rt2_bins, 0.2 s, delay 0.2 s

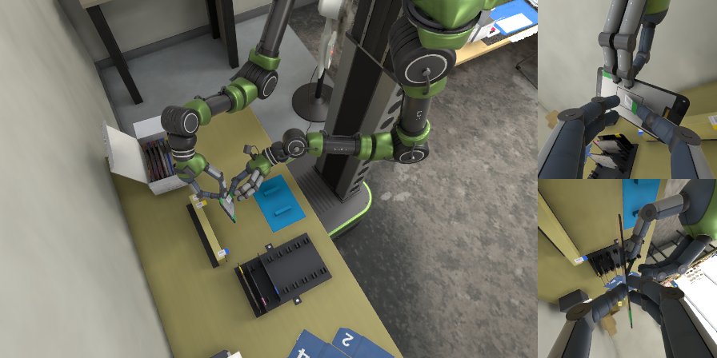R 556 105 1045, -30 69 -66, -90 3 44, 0, tips 0 -7 145, 12 7 147, -12 7 146. L 510 112 1010, 94 34 0, 26 -72 -64, 22, tips 0 20 146, 12 -18 147, -12 -18 147. Base. Camera 673 537 1963, -25 -38 -89, -84 55 0

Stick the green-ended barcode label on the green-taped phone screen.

0 127 128 128 129 127 129 255 128 128 128 128 128 128 128 128 128 128 128 128 128 128 128 212 128 128 128 128 128 128 128 128 128 128 128 128
